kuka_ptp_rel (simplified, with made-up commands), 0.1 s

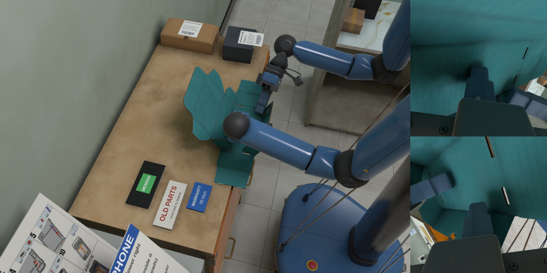R joints 3 -7 103 45 -87 12, 429 -75 32, 17 70 -69, -16 -68 -72, 0. L joints -10 7 90 36 -88 13, 478 11 16, 2 -60 -80, 2 -80 60, 0. Torso joints 786. Base. Camera 379 818 1040, 16 -58 -80, -96 -27 1

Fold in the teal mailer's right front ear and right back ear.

; hold
